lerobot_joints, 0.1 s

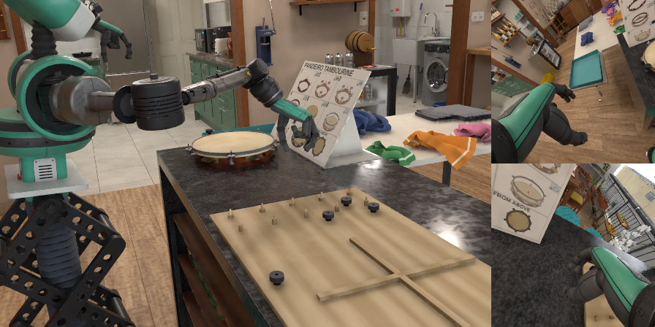R joints 98 67 -90 100 58 -75 65, 567 -364 104, 0 0 -100, 88 -47 0, 37, tips 15 21 125, 24 72 125, 6 72 125, -10 40 66, -22 39 60. L joints 132 99 -74 130 92 -107 43, 307 382 318, 3 -1 -100, -96 -28 -3, 75, tips 15 -2 124, 24 -92 125, 7 -92 125, -10 -40 66, -21 -39 60. Torso joints 280. Base. Camera -96 -1372 444, 43 85 -30, 88 -47 -6
{"right_j1.pos": 97.9, "right_j2.pos": 67.2, "right_j3.pos": -90.5, "right_j4.pos": 99.7, "right_j5.pos": 58.4, "right_j6.pos": -74.5, "right_j7.pos": 64.6, "right_grip.pos": 38, "right_thumb_x.pos": 15.0, "right_thumb_y.pos": 20.6, "right_thumb_z.pos": 124.6, "right_index_x.pos": 23.8, "right_index_y.pos": 72.3, "right_index_z.pos": 125.3, "right_middle_x.pos": 6.3, "right_middle_y.pos": 72.4, "right_middle_z.pos": 125.3, "right_ring_x.pos": -9.9, "right_ring_y.pos": 40.4, "right_ring_z.pos": 66.1, "right_little_x.pos": -21.5, "right_little_y.pos": 38.8, "right_little_z.pos": 59.7, "left_j1.pos": 132.4, "left_j2.pos": 98.9, "left_j3.pos": -73.6, "left_j4.pos": 129.9, "left_j5.pos": 92.3, "left_j6.pos": -107.4, "left_j7.pos": 43.4, "left_grip.pos": 78, "left_thumb_x.pos": 15.0, "left_thumb_y.pos": -1.7, "left_thumb_z.pos": 124.0, "left_index_x.pos": 23.9, "left_index_y.pos": -91.9, "left_index_z.pos": 125.4, "left_middle_x.pos": 6.6, "left_middle_y.pos": -91.6, "left_middle_z.pos": 124.9, "left_ring_x.pos": -9.8, "left_ring_y.pos": -40.0, "left_ring_z.pos": 66.3, "left_little_x.pos": -21.5, "left_little_y.pos": -39.0, "left_little_z.pos": 59.8, "t1.pos": 279.9, "forward.pos": 0.0, "left.pos": 0.0, "turn_left.pos": 0.0}

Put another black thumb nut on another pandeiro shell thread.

{"right_j1.pos": 96.6, "right_j2.pos": 70.9, "right_j3.pos": -88.9, "right_j4.pos": 93.5, "right_j5.pos": 60.3, "right_j6.pos": -70.4, "right_j7.pos": 56.4, "right_grip.pos": 38, "right_thumb_x.pos": 15.1, "right_thumb_y.pos": 20.6, "right_thumb_z.pos": 124.6, "right_index_x.pos": 23.7, "right_index_y.pos": 72.4, "right_index_z.pos": 125.3, "right_middle_x.pos": 6.3, "right_middle_y.pos": 72.5, "right_middle_z.pos": 125.3, "right_ring_x.pos": -9.9, "right_ring_y.pos": 40.4, "right_ring_z.pos": 66.1, "right_little_x.pos": -21.3, "right_little_y.pos": 38.7, "right_little_z.pos": 59.7, "left_j1.pos": 132.4, "left_j2.pos": 98.9, "left_j3.pos": -73.5, "left_j4.pos": 129.9, "left_j5.pos": 92.3, "left_j6.pos": -107.4, "left_j7.pos": 43.4, "left_grip.pos": 78, "left_thumb_x.pos": 15.0, "left_thumb_y.pos": -1.8, "left_thumb_z.pos": 124.1, "left_index_x.pos": 23.8, "left_index_y.pos": -91.3, "left_index_z.pos": 125.3, "left_middle_x.pos": 6.6, "left_middle_y.pos": -91.6, "left_middle_z.pos": 124.9, "left_ring_x.pos": -9.8, "left_ring_y.pos": -40.0, "left_ring_z.pos": 66.4, "left_little_x.pos": -21.3, "left_little_y.pos": -39.1, "left_little_z.pos": 59.9, "t1.pos": 279.9, "forward.pos": 0.0, "left.pos": -0.1, "turn_left.pos": 0.0}
